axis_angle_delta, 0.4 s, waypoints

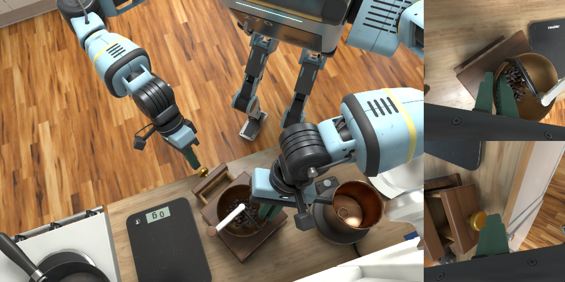R 550 -30 956, 29 50 -81, -23 -79 -57, 0. L 602 185 1051, 41 -10 -91, 34 -91 25, 7. Camera 713 203 1739, -28 -26 -92, -45 89 -12

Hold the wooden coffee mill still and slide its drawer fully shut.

right position: 0.1 0.8 0.0
left position: 0.0 0.0 -0.1; rotation: -0.73 -0.28 -0.63 0.7; gripper: 0.0
